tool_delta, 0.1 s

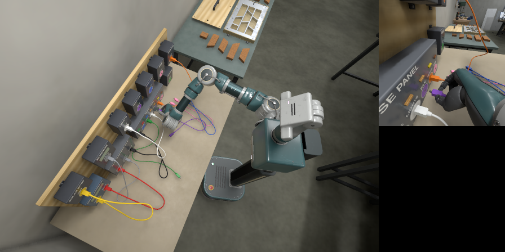R -86 1122 586, -51 82 26, 46 0 89, 1, tips 17 36 124, 17 59 125, 7 46 62, -10 43 55, -22 42 51. Base. Camera 1211, 8 91 40, 100 -9 0

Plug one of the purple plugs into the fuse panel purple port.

R507500504500498499499t502518493i502482493m500500500r500500500l500500500
